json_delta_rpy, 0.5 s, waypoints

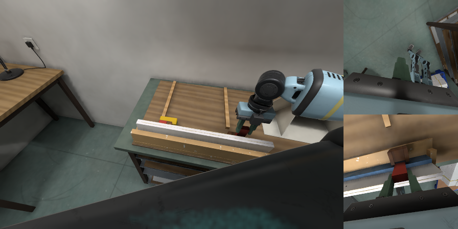R 340 -380 970, -9 4 -100, -44 -90 0, 34. L 286 482 1091, -11 -4 -99, 30 -95 0, 0. Base. Head -14 49. Camera 104 -19 1429, 64 -16 -75, -25 -97 0

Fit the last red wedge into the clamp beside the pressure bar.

{"right": {"position": {"x": -2.1, "y": 0.6, "z": -15.5}, "grip": 0.29}, "left": {"position": {"x": 0.1, "y": -0.3, "z": 0.5}, "rotation": {"roll": 0.1, "pitch": 0.0, "yaw": 0.2}}, "base": {"forward": -0.1, "left": 0.1, "turn_left": 0.0}}
